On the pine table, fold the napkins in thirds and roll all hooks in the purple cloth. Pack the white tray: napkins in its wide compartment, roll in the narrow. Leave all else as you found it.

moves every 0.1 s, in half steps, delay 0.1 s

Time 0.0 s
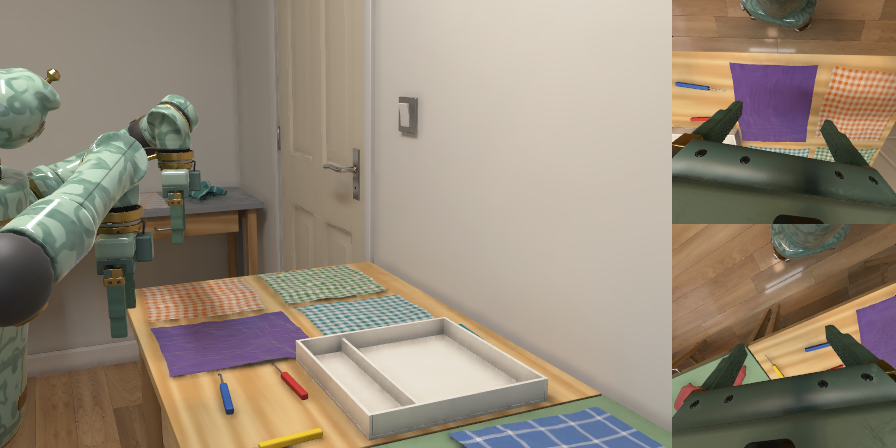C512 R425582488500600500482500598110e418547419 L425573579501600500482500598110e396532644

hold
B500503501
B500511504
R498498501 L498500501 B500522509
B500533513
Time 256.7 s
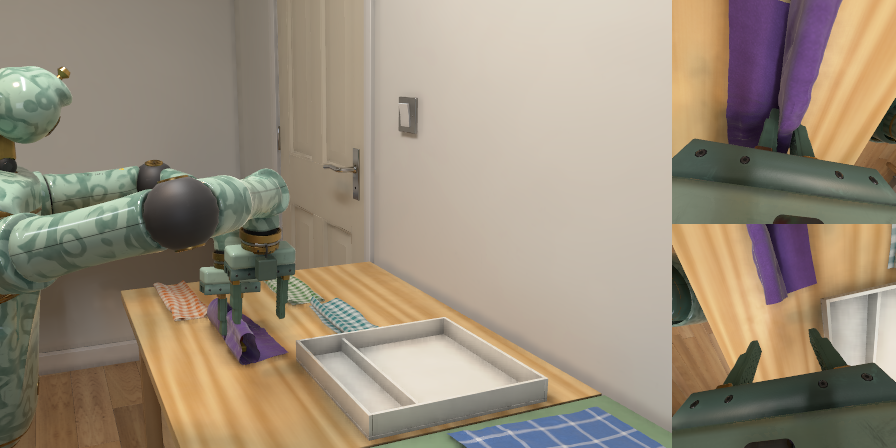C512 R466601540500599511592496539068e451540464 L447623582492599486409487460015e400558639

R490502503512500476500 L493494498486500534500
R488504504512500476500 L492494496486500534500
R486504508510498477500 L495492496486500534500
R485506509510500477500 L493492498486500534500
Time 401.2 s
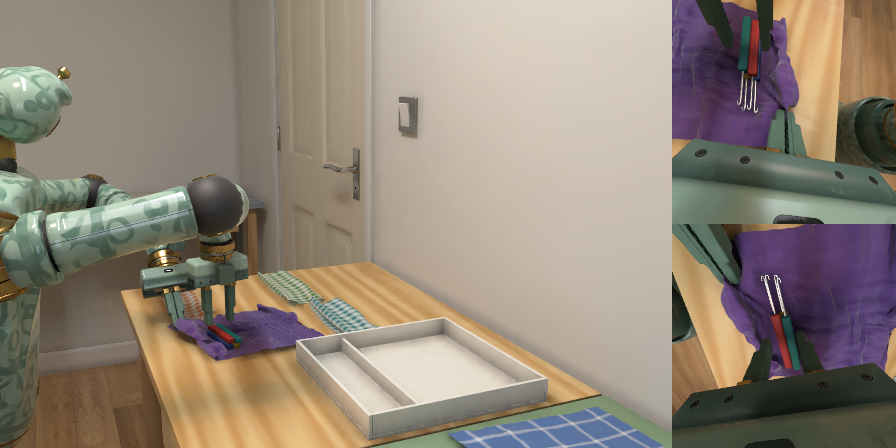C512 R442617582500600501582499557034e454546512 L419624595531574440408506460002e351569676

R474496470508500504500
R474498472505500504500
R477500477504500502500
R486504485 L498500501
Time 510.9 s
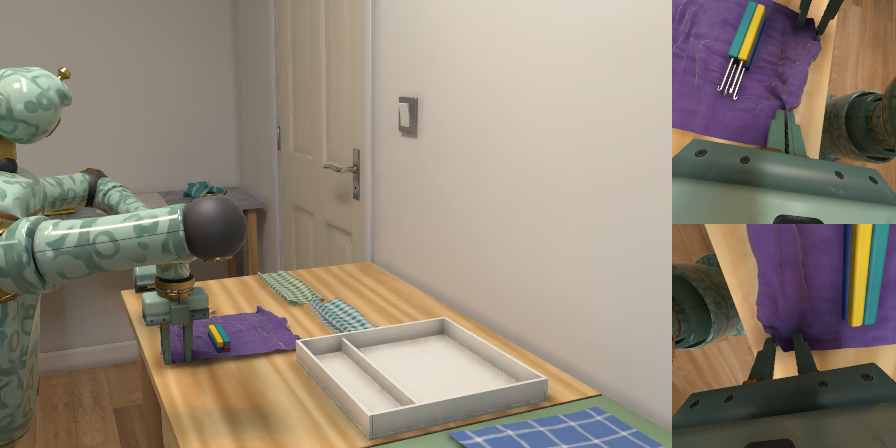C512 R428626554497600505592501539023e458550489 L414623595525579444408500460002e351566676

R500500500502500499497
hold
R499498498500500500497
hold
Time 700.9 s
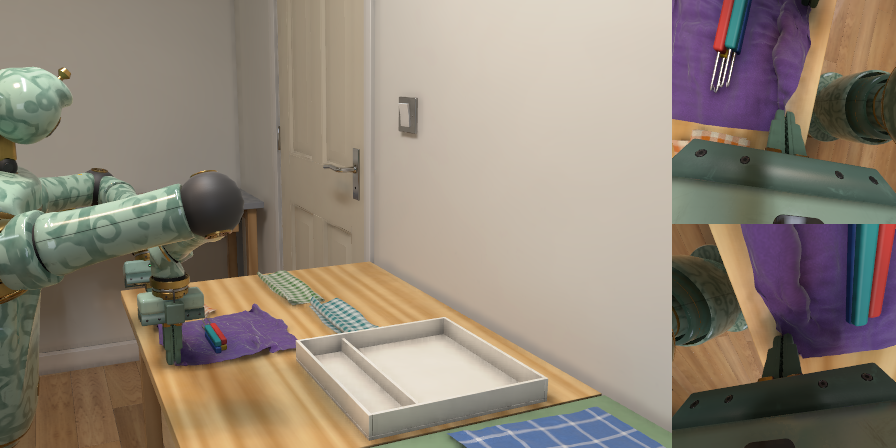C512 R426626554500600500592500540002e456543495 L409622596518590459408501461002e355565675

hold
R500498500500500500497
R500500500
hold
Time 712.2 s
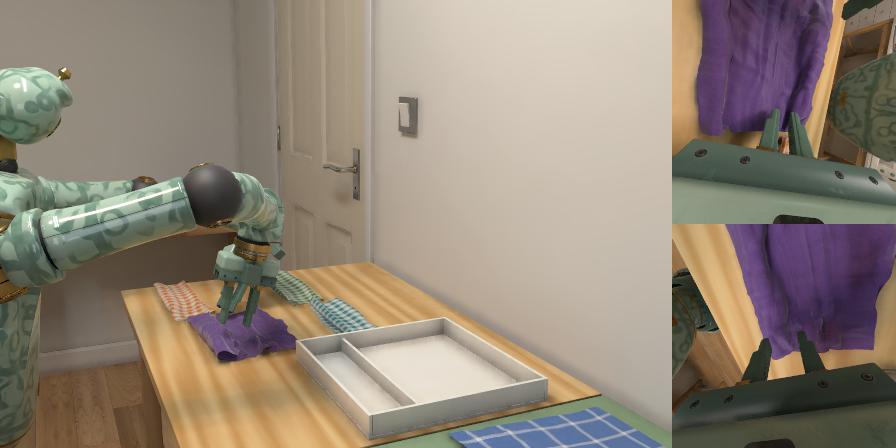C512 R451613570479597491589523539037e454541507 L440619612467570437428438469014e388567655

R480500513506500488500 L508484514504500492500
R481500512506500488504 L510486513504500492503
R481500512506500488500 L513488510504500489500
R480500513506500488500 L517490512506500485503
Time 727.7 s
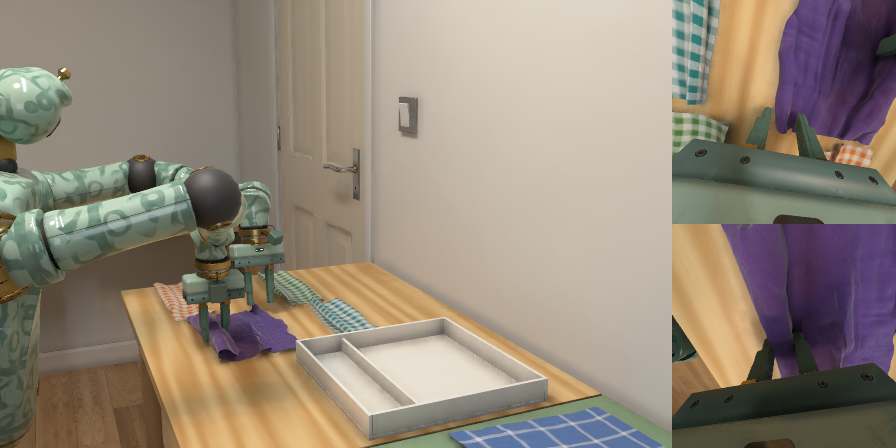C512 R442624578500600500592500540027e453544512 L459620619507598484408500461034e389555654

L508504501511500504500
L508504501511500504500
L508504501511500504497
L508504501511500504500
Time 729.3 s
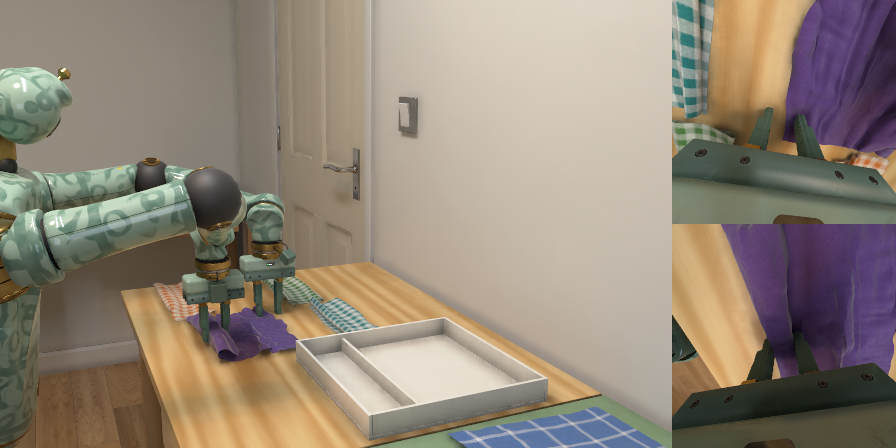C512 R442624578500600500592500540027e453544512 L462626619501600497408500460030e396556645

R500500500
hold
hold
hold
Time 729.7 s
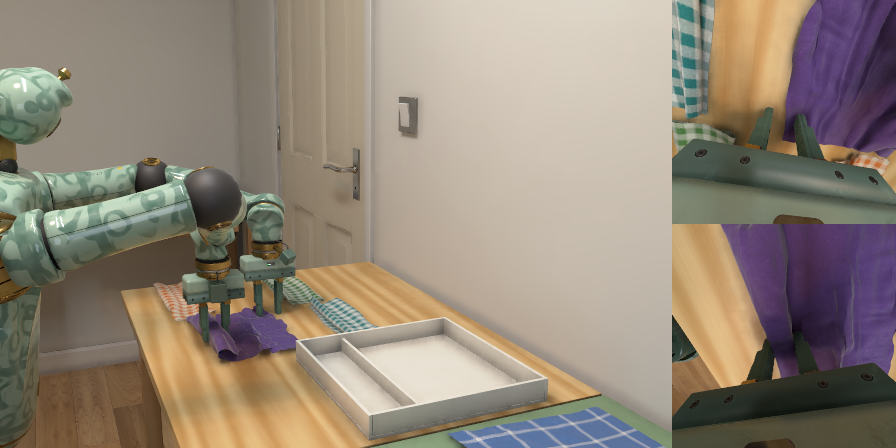C512 R442624578500600500592500540027e453544512 L463626619501600497408500461031e396556645

hold
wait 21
L497500500
hold
L499502498
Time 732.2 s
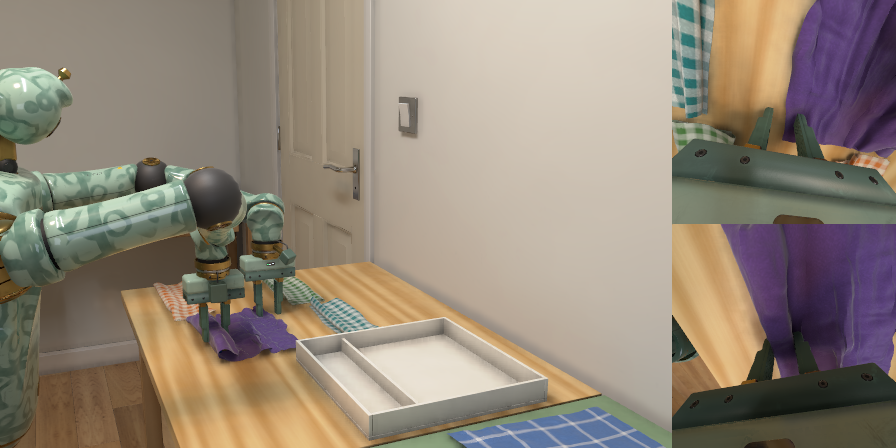C512 R442624578500600500592500540027e453544512 L462626619501600497408500461031e396556646

L500504500
L499504498500500500497
hold
L497504500500500500497
L497504500500500500497
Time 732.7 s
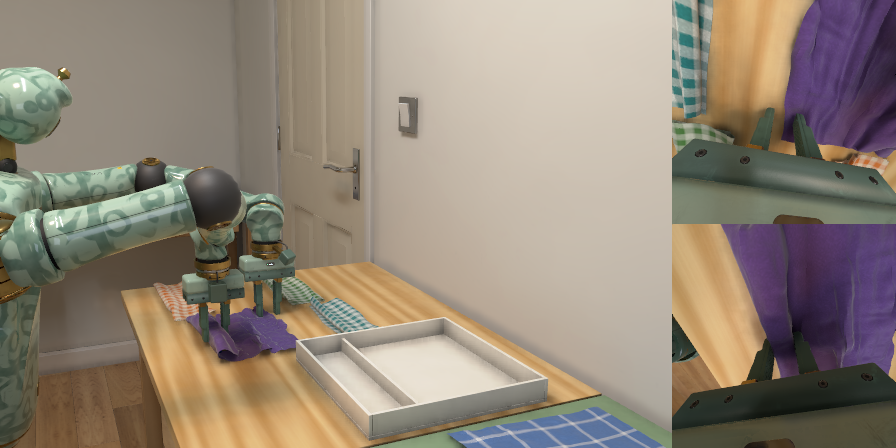C512 R442624578500600500592500540027e453544512 L462626619501600497408500460026e396556645

L497504500500500500497
L497504500502500499497
L497504500502500499497
L497504500500500500497
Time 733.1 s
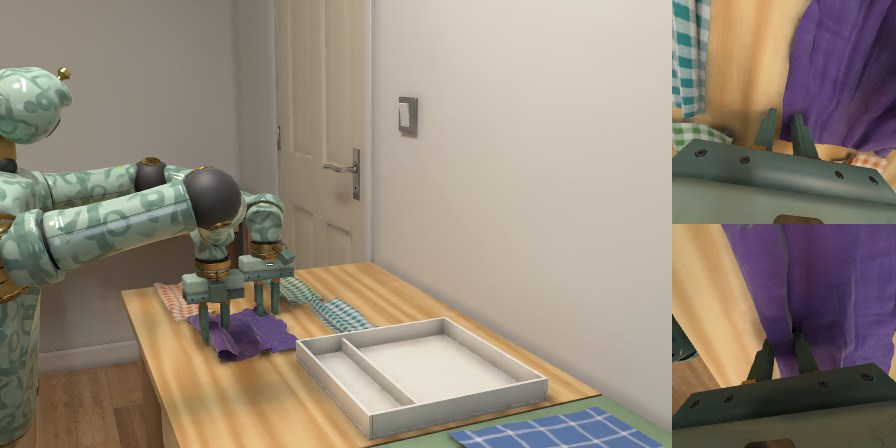C512 R442624578500600500592500540027e453544512 L462626619501600498408500460020e396556646

L500504500500500500497
L500504500500500500497
L497504500499500498497
L497504500499500498497
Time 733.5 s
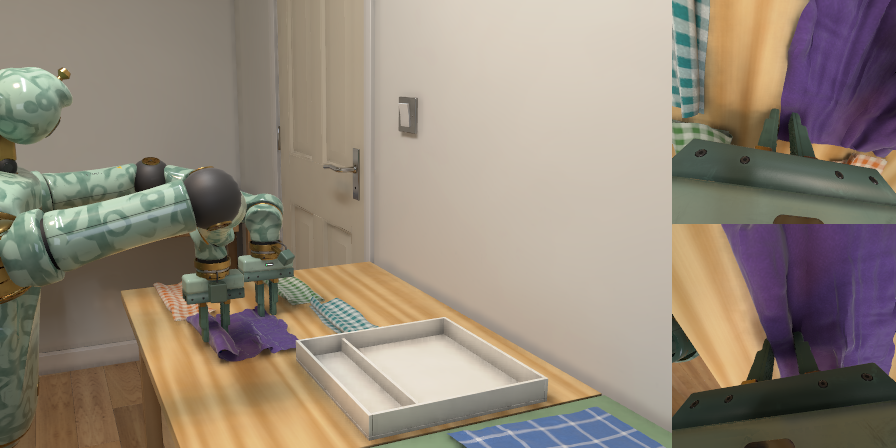C512 R442624578500600500592500540027e453544512 L462626619501600497408500460014e395556646

L497504500500500500497
L497504500500500500497
L497504500500500500497
L496504498
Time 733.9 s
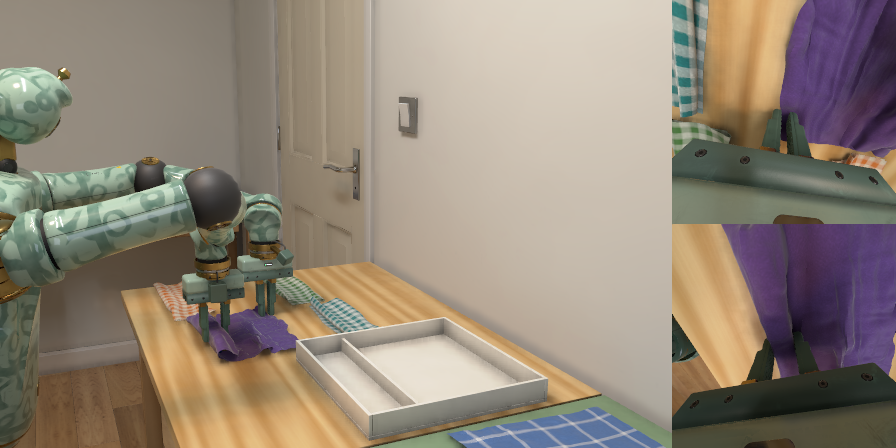C512 R442624578500600500592500540027e453544512 L461626619501600497408500460007e395556646

L496504498500500500497
hold
hold
hold
hold
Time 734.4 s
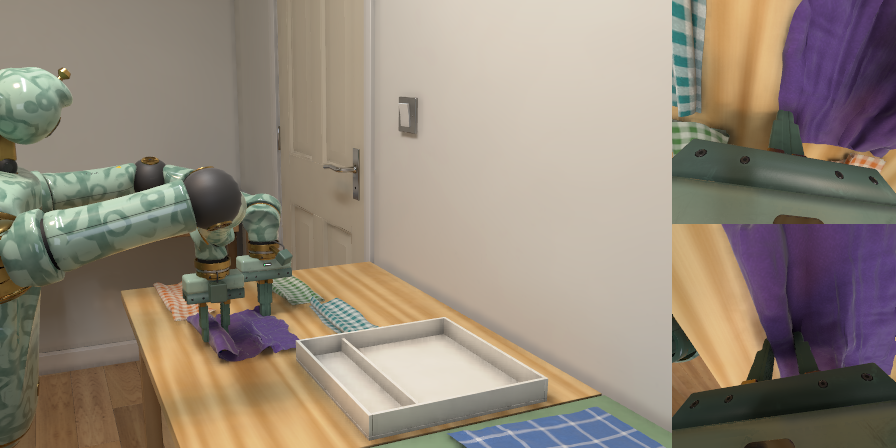C512 R442624578500600500592500540027e453544512 L461626619501600497408500460000e395556647

hold
L500506500
hold
hold
L498504501
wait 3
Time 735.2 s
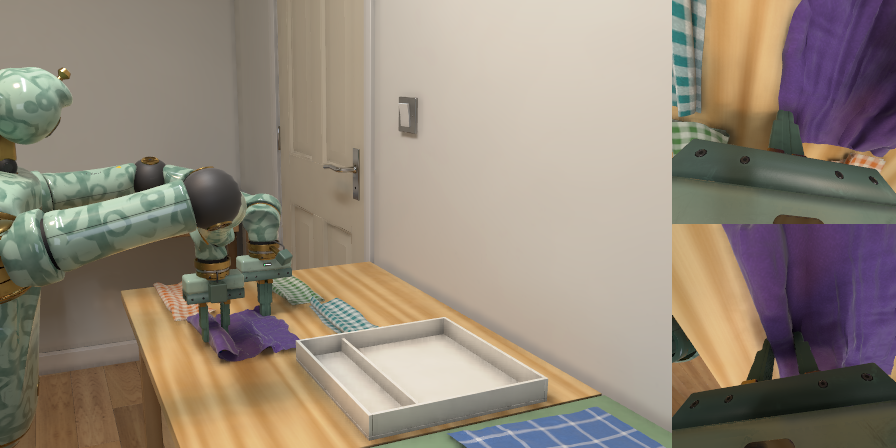C512 R442624578500600500592500540027e453544512 L461626619501600497408500460000e395556647

hold
hold
L500506500
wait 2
L500504500
hold
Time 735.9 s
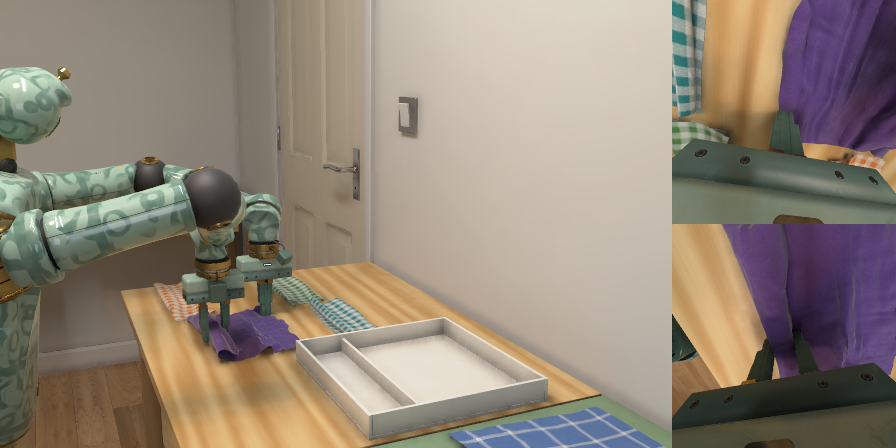C512 R442624578500600500592500540027e453544512 L461626619501600497408500460000e395556647

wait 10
L500506500
hold
L500504500
hold
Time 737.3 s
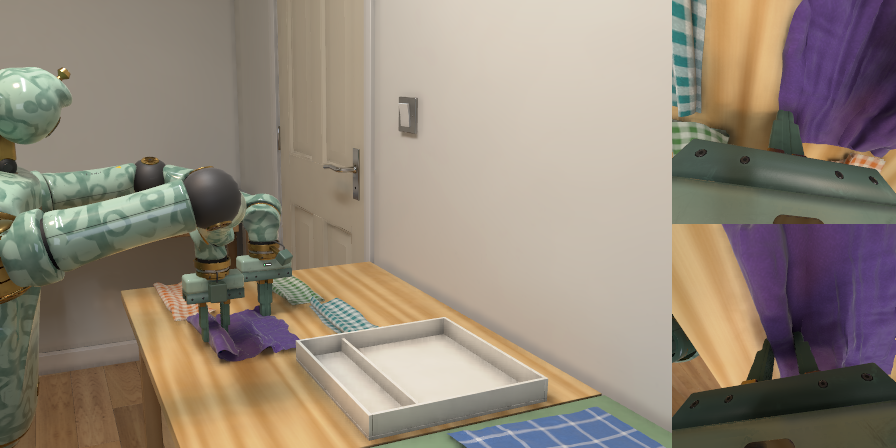C512 R442624578500600500592500540027e453544512 L461626619501600497408500460000e395556646

hold
hold
hold
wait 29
L499498498
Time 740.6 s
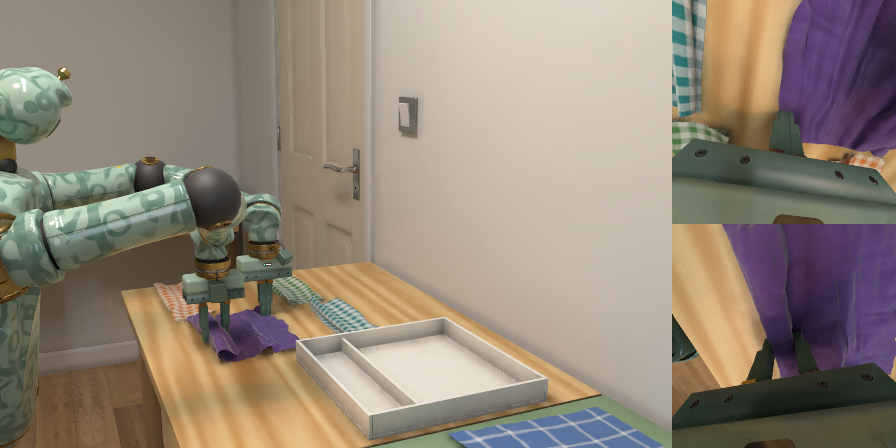C512 R442624578500600500592500540027e453544512 L461626619501600497408500460000e395556646

L500494500
L500490500
L497490500500500500509
L496494501
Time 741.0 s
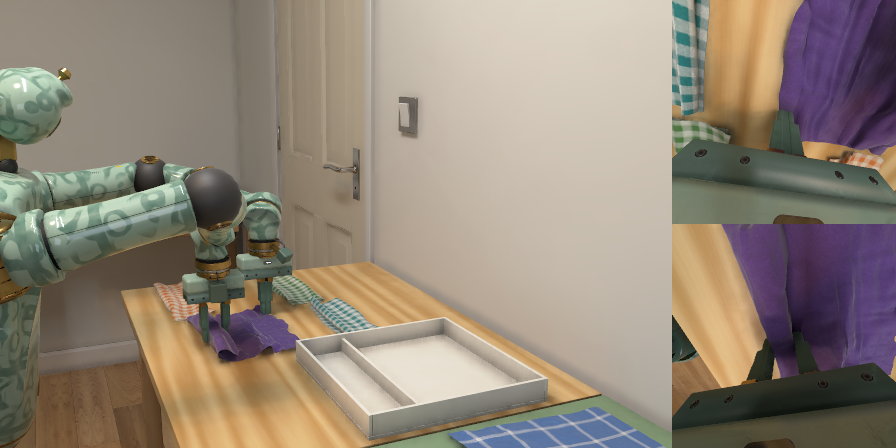C512 R442624578500600500592500540027e453543512 L461624619501600497408500460003e395555647

hold
hold
hold
hold
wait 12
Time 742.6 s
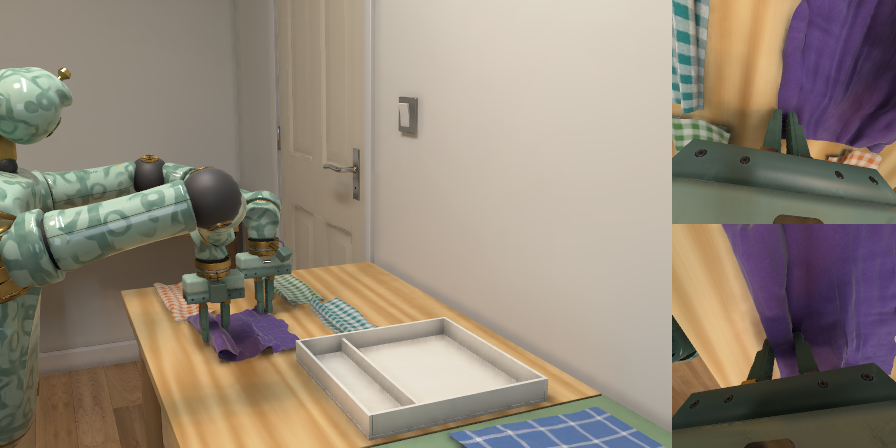C512 R442624578500600500592500540027e453544512 L461624619501600497408500460008e395555647

hold
hold
hold
hold
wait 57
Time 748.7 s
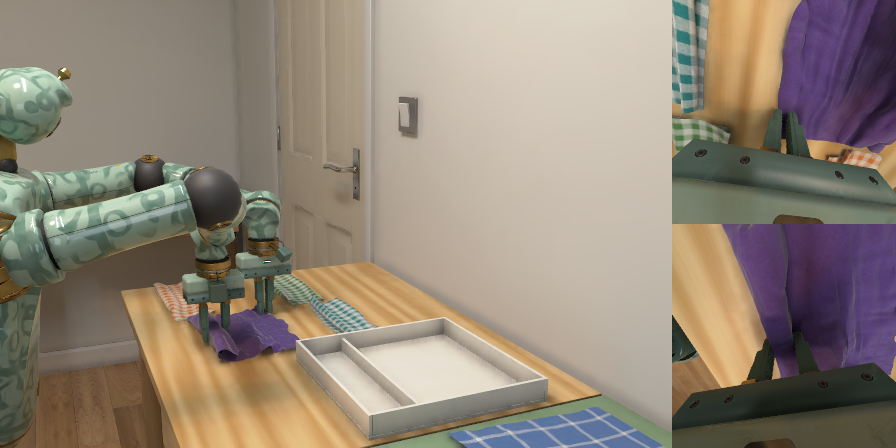C512 R442624578500600500592500540027e453544512 L461624619501600497408500460008e395555647

hold
R500498500500500500510 L500498500500500500517
L500494500
R499500498500500500509 L499490498500500500505
L499488498
L497488500
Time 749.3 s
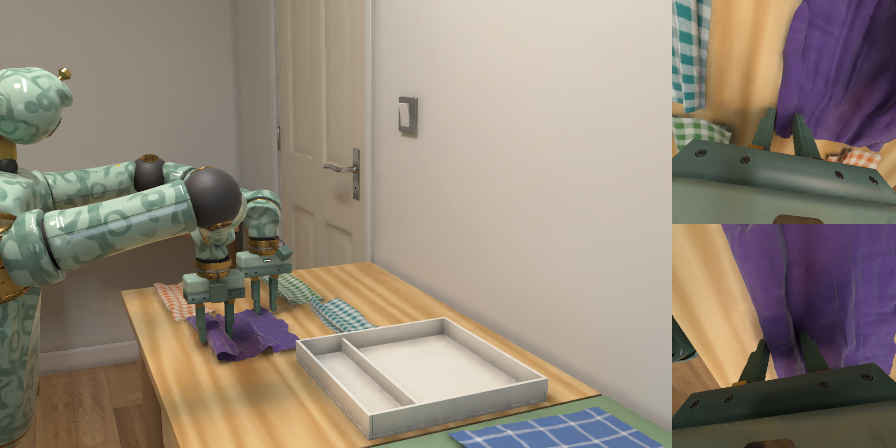C512 R442624578500600500592500540042e453544512 L461623619501600497408500460022e395554647

L498490501
R498498501 L500494500499500498500
L500496500
L496496501500500500505
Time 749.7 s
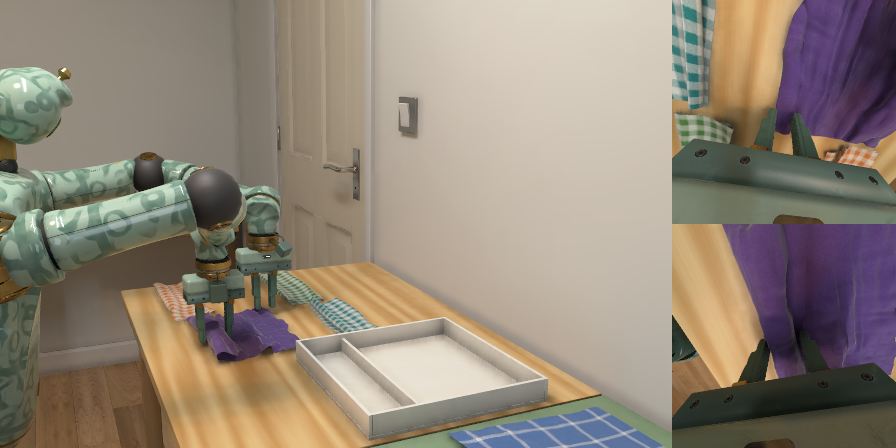C512 R442624578500600500592500540042e453544512 L461622619501600497408500460021e394553647

R499494498 L495496504500500500500
R499486498 L495496504499500498507
R500478500 L495498506
R500472500 L495498506500500500505
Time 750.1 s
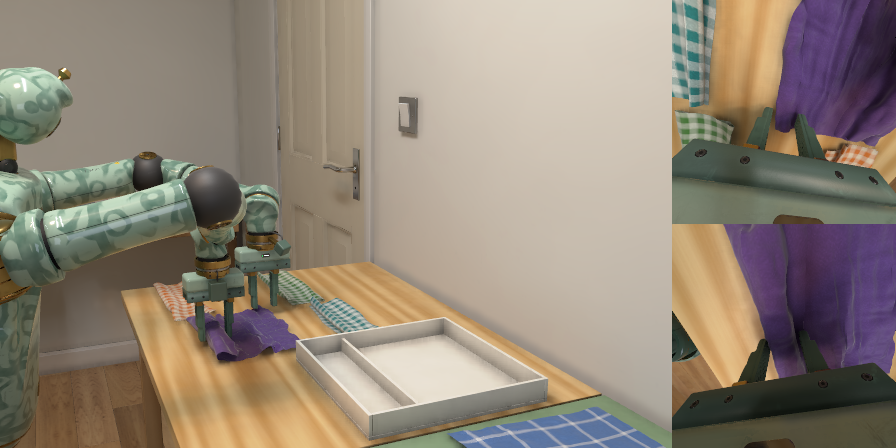C512 R442623578500600500592500540042e453542512 L460621620502600496408500460033e393553649

R500470500 L494498505
R499472498 L492496503499500498500
R500476500 L495498504
R500482500
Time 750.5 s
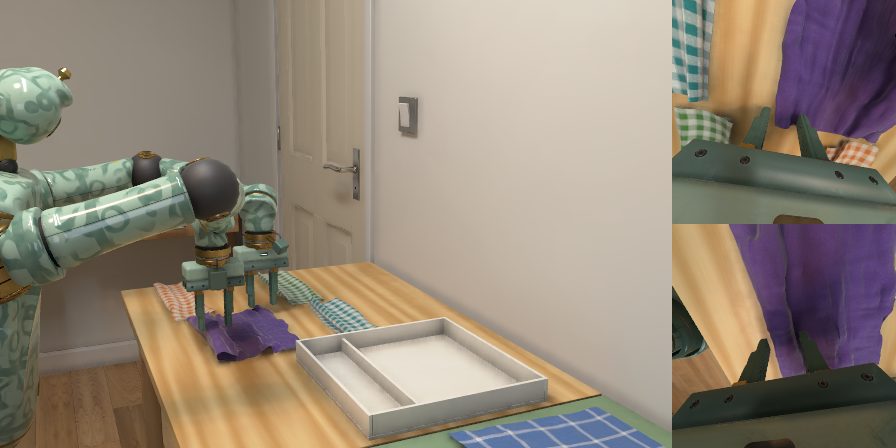C512 R442617578500600500592500540042e452539511 L459621621503600496408501460038e392553650

L498500501
L497498500498500501503
hold
L499498498500500500500
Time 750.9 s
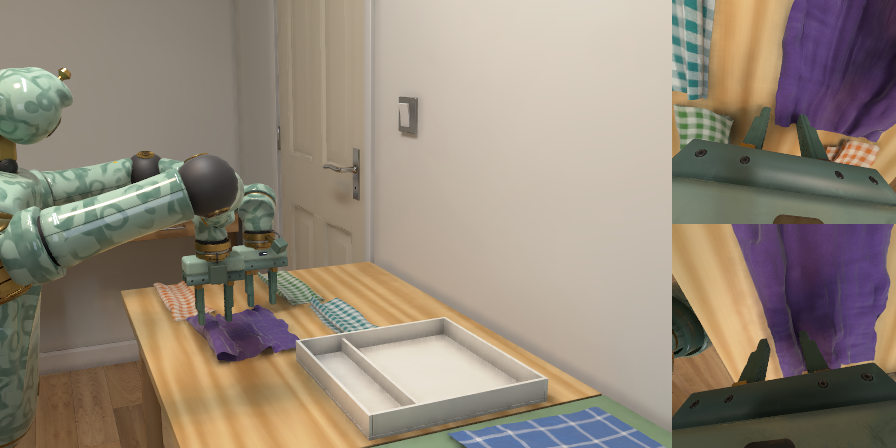C512 R442615578500600500592500540042e452538511 L459621621502600495408500460041e392553650

hold
hold
hold
hold
R519494495
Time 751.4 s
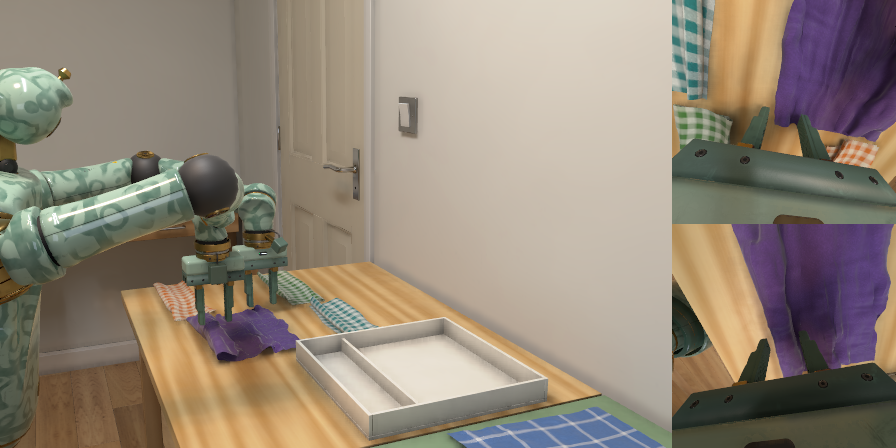C512 R442615578500600500592500540042e452538511 L459621621502600495408500460041e392553650

R543490490500500500497
R554490488
R553492490
R551494494
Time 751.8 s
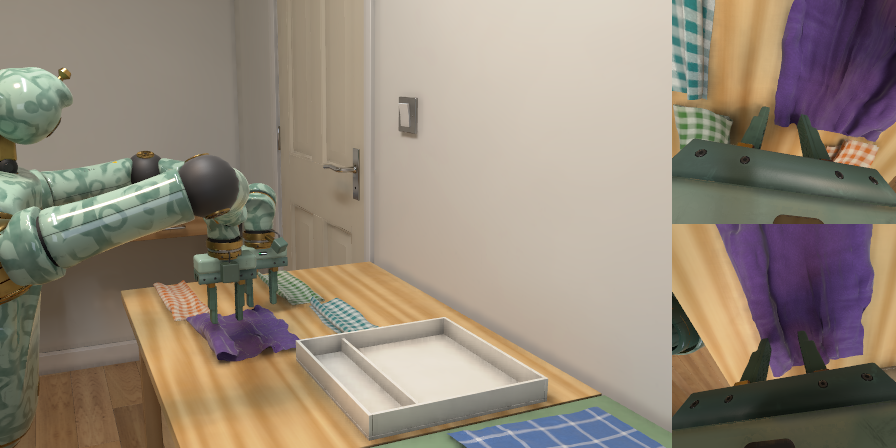C512 R450614576499600500592500540039e453538507 L459621621502600495408500460041e392553650

R552496495499500498497
R556502494
R560508496502500499497
R566514500
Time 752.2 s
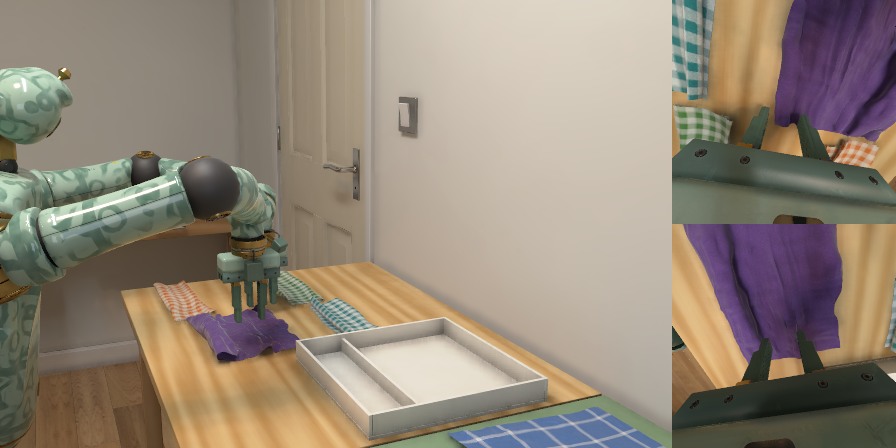C512 R462614575500600500592500540033e454540507 L459621621502600495408500460041e392553650

R567516501
R564518501499500498500
R557518502
R542514503
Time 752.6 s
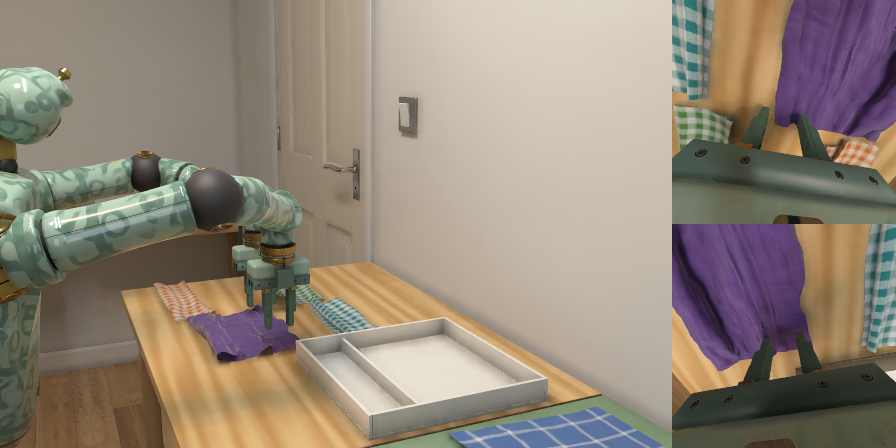C512 R476617575500600500592500540033e454545510 L459621621502600495408500460041e392553650

R528508501502500499497
R514504499
hold
hold
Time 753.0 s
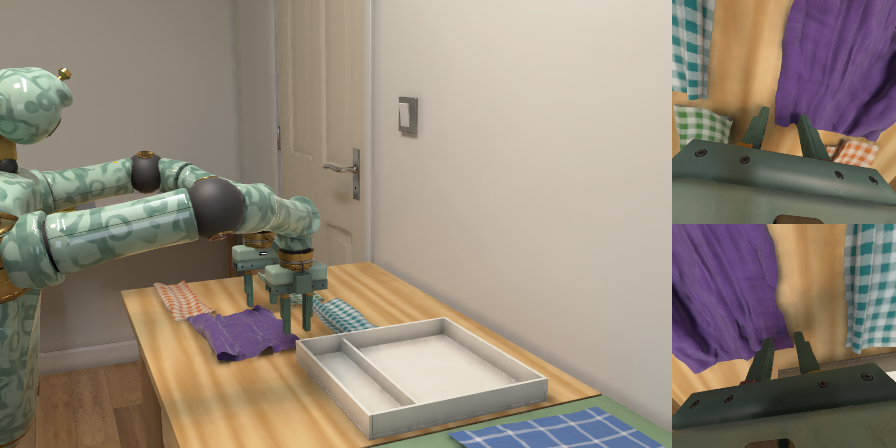C512 R482619575500600501592500540030e454547511 L459621621502600495408500460041e392553650

hold
hold
R499500498 L500502500500500500497
R499506498 L500504500503500500500
R499510498 L500506500
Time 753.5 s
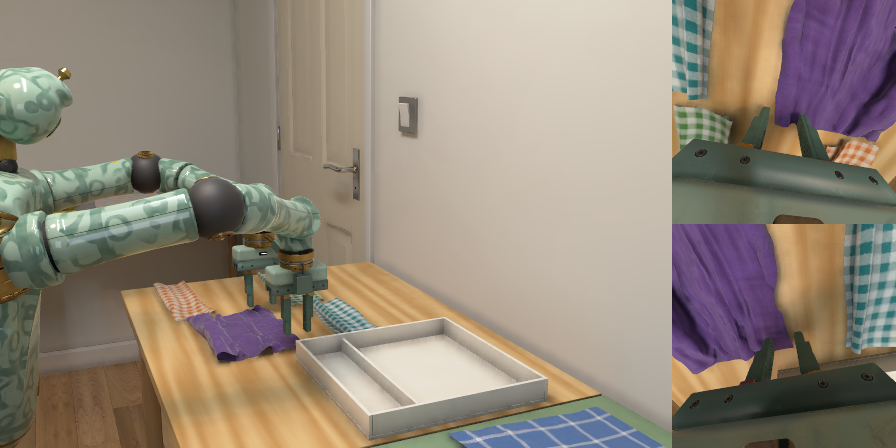C512 R482619575500600501592500540030e454547511 L459621621502600495408500460038e392553650

R500510500501500502500 L500506500503500500500
R500508500 L501508502
R499510498503500500500 L503508500503500500500
R499510498 L502506499504500502500
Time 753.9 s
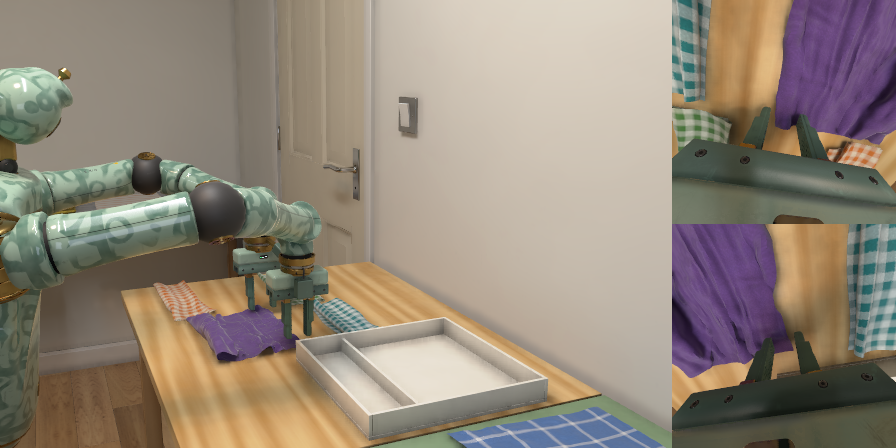C512 R482622575499600501592500540030e455549511 L459623621502600497408500460038e393554649

R499510498503500500500 L499506498504500502497
R499510498 L500506500
R499510498501500502500 L500508500501500502500
R500508500 L500506500
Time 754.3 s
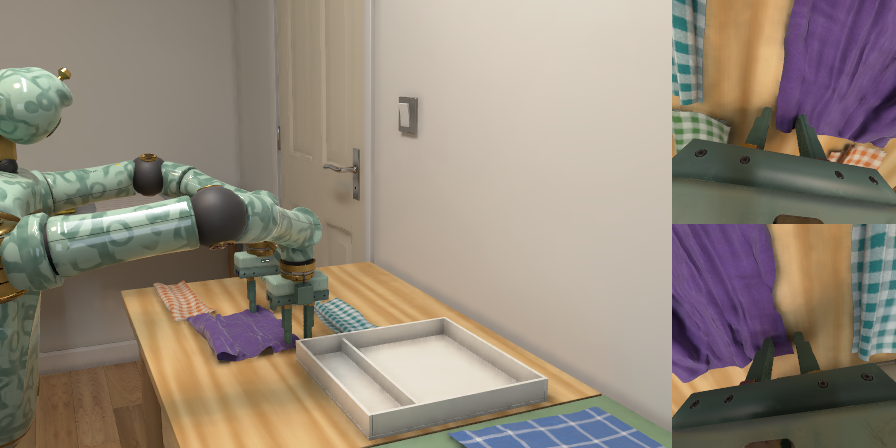C512 R482624575499600503592500540030e455551510 L460625621500600499408500460035e394554648

R500504500
L500500500502500499500
hold
L499498498
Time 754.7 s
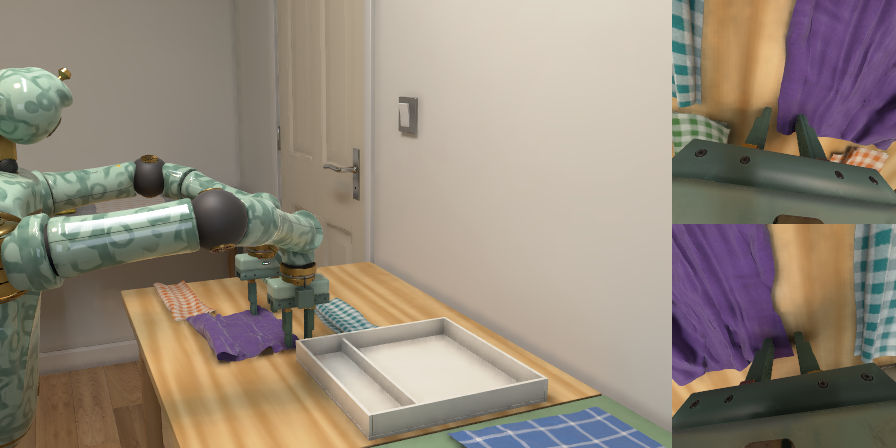C512 R482625575499600503592500540030e455551510 L460626621500600500408500460035e394555647

R499500498
R499502498 L499500498
L499502498
R499504498 L500504500
R499506498500500500496 L500504500500500500497
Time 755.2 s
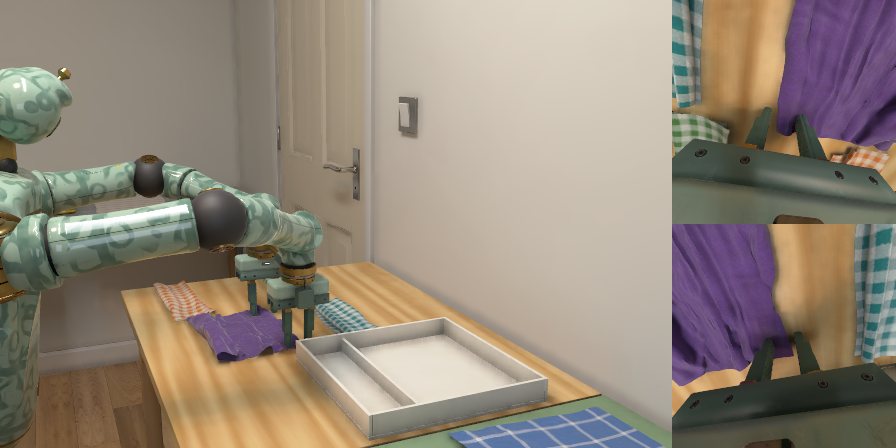C512 R482626575499600503592500540030e455551510 L460626621500600500408500460035e394555647

L497506500
R499504498500500500497 L497506500500500500497
L496504498
R497504500500500500497 L497504500500500500497
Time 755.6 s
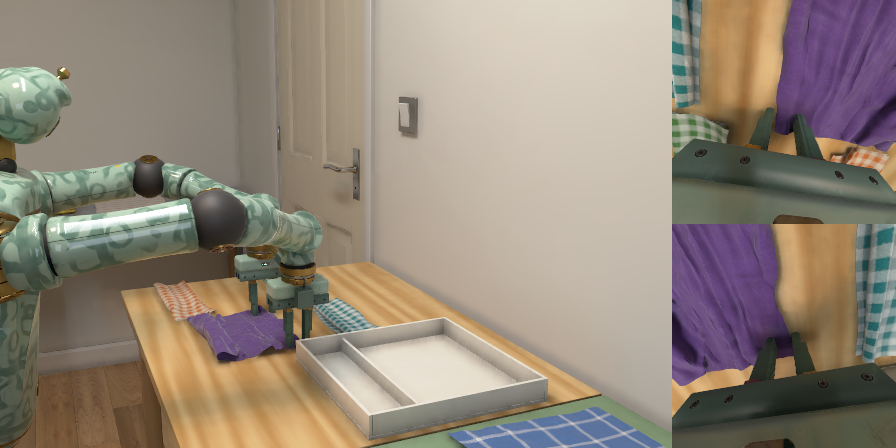C512 R482626575498600503592500540023e455551510 L459626621500600500408500460029e394555647

L496504498
R497506500502500499497 L497504500500500500497
R497504500 L497504500
R497504500500500500497 L497504500500500500497
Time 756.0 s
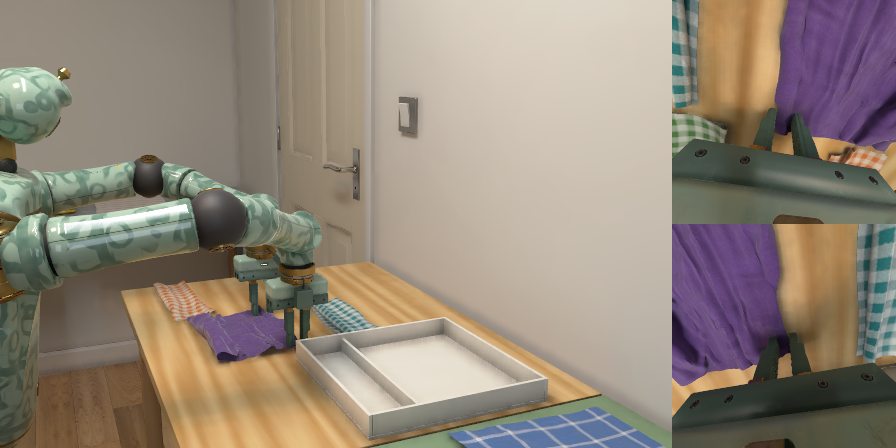C512 R481626575499600504592499540016e455551509 L459626621500600500408500460023e394555648

R496504498
R498504497500500500497 L497504500500500500497
R498504497 L494504499
R499504498501500502497 L494504499500500500497
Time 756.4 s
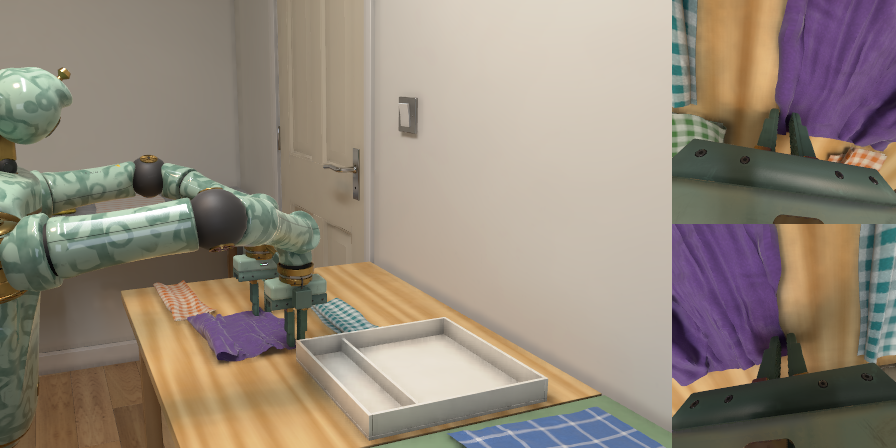C512 R481626575499600503592500540010e455551509 L459626621500600500408500460016e394555648

hold
R496504498500500500497 L497504500500500500497
hold
L500504500500500500497
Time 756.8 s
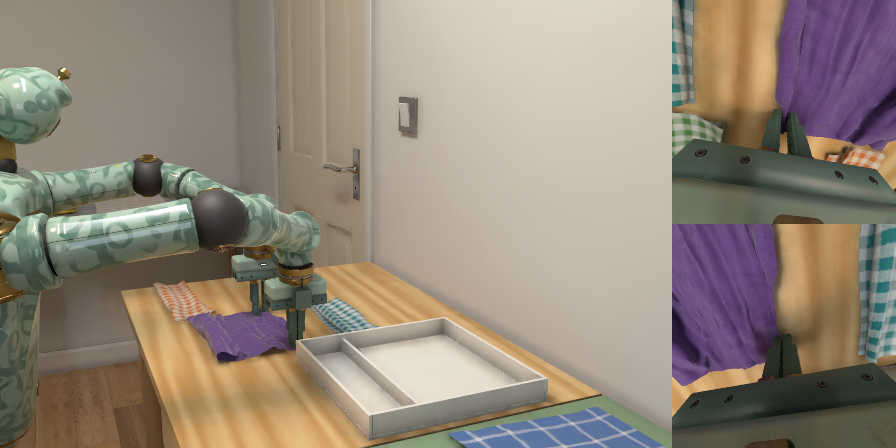C512 R481626574499600504592499540002e455551509 L458626620500600500408500460010e393555648

hold
L500504500500500500497
R499506498498500501507
hold
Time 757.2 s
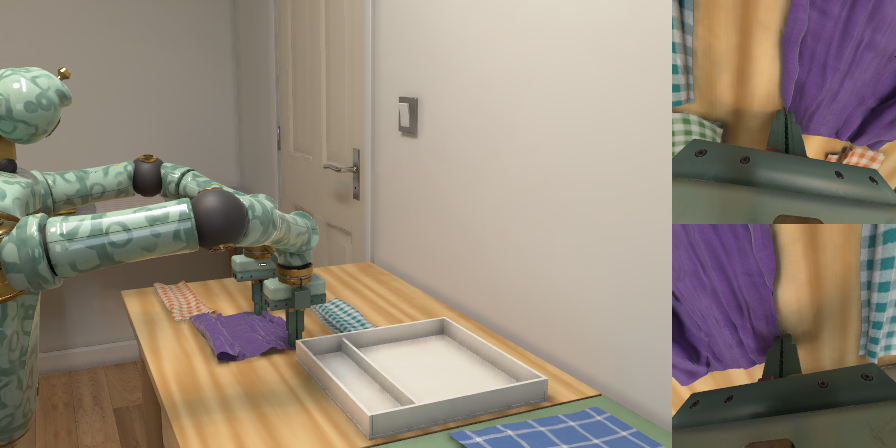C512 R481626574499600504592499540002e455551509 L458626620500600500408500460002e394555648

hold
hold
R499496498501500502500 L497496500499500498500
R496486498 L494488499496500498500
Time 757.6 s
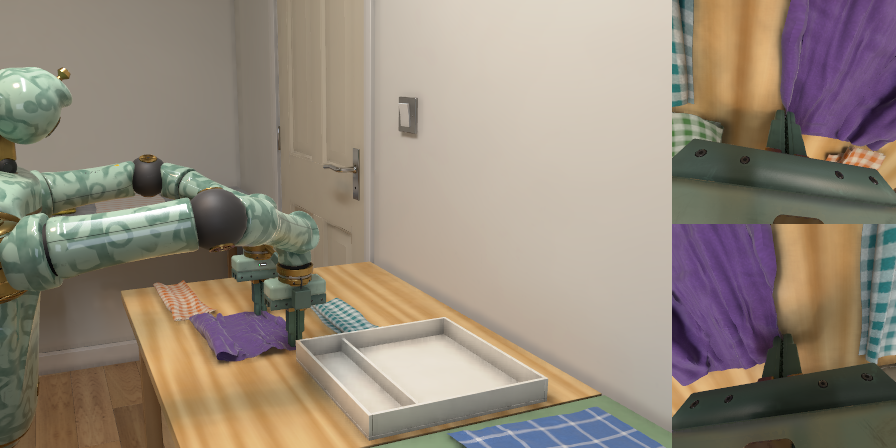C512 R481625574498600503592500540002e455551509 L458626620500600499408500460002e393554649

R496478498503500500500 L494478499496500498500
R493472498 L493474498496502498500
R492472496 L492474496
R492472496 L492476496497500500500
